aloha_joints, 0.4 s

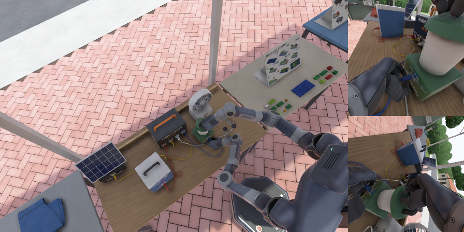R joints 9 76 -53 57 68 -68 -56, 661 14 211, 45 -5 -89, 10 100 -1, 0, tips 16 35 125, 16 58 125, 7 43 74, -10 40 66, -21 39 60. L joints -3 60 -86 60 8 -91 161, 624 20 31, 67 -15 -73, -23 -97 -1, 1, tips 15 -34 106, 19 -56 108, 6 -45 63, -11 -43 56, -22 -41 51. Torso joints 551. Base. Camera 308 483 1426, 42 -27 -87, -71 -69 -13
[-0.048, 1.049, -1.501, 1.052, 0.142, -1.596, 2.815, 0.01, 0.015, -0.034, 0.106, 0.019, -0.056, 0.108, 0.006, -0.045, 0.063, -0.011, -0.043, 0.056, -0.022, -0.041, 0.051, 0.155, 1.324, -0.929, 1.001, 1.192, -1.194, -0.985, 0.00, 0.016, 0.035, 0.125, 0.016, 0.058, 0.125, 0.007, 0.043, 0.074, -0.010, 0.040, 0.066, -0.021, 0.039, 0.060, 0.551, 0.000, 0.000, 0.000]

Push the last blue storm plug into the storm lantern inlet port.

[-0.059, 1.057, -1.493, 1.031, 0.147, -1.584, 2.804, 0.00, 0.020, -0.056, 0.092, 0.025, -0.030, 0.090, 0.007, -0.045, 0.063, -0.011, -0.043, 0.056, -0.022, -0.041, 0.051, 0.152, 1.314, -0.929, 0.985, 1.197, -1.186, -0.998, 0.01, 0.019, 0.037, 0.124, 0.015, 0.058, 0.125, 0.007, 0.043, 0.073, -0.010, 0.040, 0.066, -0.021, 0.039, 0.060, 0.550, 0.000, 0.000, 0.000]
